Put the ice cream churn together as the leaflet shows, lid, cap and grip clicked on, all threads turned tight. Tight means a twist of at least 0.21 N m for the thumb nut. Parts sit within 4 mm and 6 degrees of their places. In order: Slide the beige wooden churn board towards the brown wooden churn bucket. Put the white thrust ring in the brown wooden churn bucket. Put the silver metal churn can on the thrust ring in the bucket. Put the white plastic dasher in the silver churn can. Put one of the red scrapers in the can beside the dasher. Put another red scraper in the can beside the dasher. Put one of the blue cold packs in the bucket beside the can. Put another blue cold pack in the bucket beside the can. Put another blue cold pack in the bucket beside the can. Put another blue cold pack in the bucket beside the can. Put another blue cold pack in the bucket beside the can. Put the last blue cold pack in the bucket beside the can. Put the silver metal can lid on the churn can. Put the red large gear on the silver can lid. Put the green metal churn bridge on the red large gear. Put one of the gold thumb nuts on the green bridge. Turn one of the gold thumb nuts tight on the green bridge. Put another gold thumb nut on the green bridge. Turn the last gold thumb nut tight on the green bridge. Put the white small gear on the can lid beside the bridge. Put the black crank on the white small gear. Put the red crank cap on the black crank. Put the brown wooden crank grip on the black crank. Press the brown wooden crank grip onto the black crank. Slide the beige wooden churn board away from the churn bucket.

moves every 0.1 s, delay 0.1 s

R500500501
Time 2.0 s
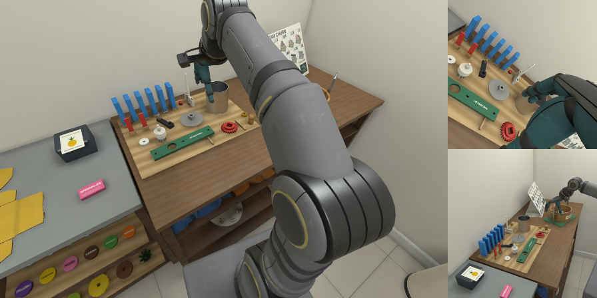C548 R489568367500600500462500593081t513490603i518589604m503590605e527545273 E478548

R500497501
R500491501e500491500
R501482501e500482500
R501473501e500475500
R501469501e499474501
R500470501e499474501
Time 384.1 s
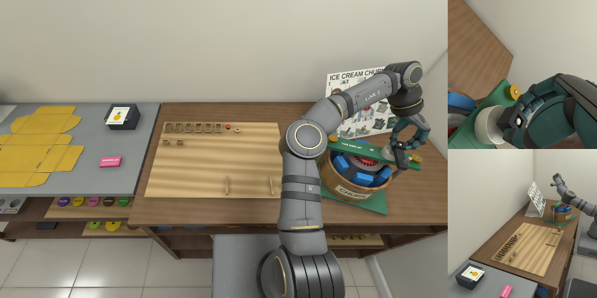C552 R633614344493597477594499467022t512522604i520556605m505556605e546586322 E500552

R500507500
R500505500
hold
hold
hold
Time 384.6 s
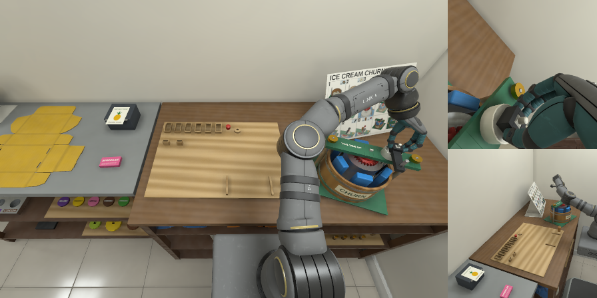C552 R633616344493597477594499467021t512522604i520556605m505556605e545586322 E500552

Rt501511497i499495498m500495498
R500500500t500501500i500499500m500499500
Rt500499500i500501500m500501500
Rt500498500i500502500m500502500
Rt500498500i500502500m500502500
Rt500498500i500503500m500503500
Rt500494500i500506500m500506500
Rm500505500
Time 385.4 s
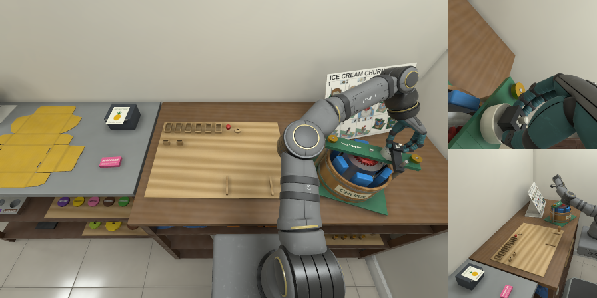C552 R633617344493597477594499467028t512519605i520559605m506560605e545586322 E500552

Rt501496500
hold
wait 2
R501496500
R501488500
R498477502500498500500
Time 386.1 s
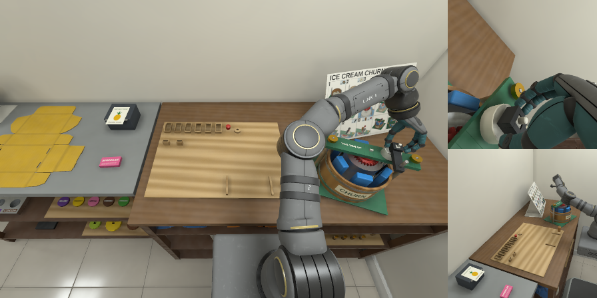C552 R633616344493597477594499467038t513514605i520565605m506565605e545586322 E500552

R494467506501496500500
R484471517501492501500
R473488530502486502500
R464506541502481502500
R459517546503479502500e467504501
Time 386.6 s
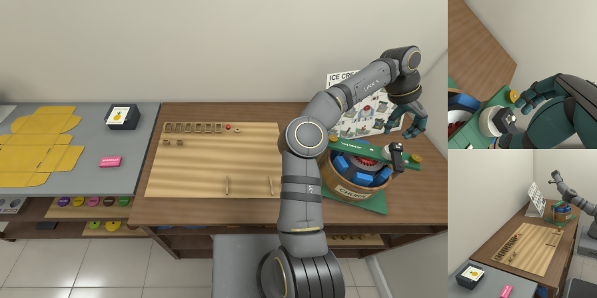C552 R627607351495597478598500478038t513514605i520565605m506565605e544582321 E500552

R457519547503478502500
R458520546503478502500
R457520546503478502500
R457520544503478502500
R454520542503478502500
